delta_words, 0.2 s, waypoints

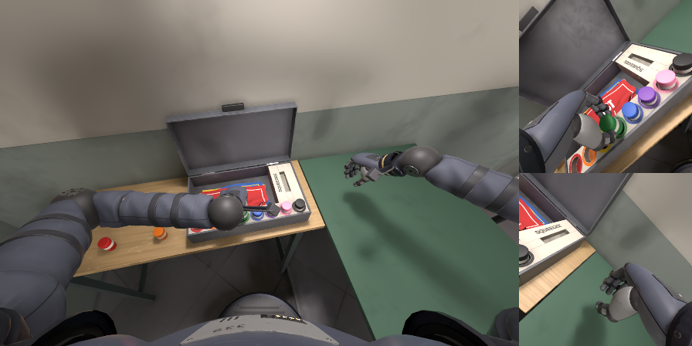R 318 528 386, 0 100 0, -36 0 93, 20, tips 15 29 124, 21 65 125, 4 64 125, -13 65 121, -28 66 109. L -57 558 285, 0 100 0, 2 0 -100, 27, tips 15 -24 125, 24 -66 126, 6 -67 125, -10 -43 56, -22 -42 51. Base. Head 0 52. Camera 676, 0 79 62, 100 0 0

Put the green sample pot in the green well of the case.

R right 0 open 1t500500500i500500500m500501500r500500500l500500500 L down 6 close 15t501487497i499508498m500505498r500500500l500500500 B500500500 E499500
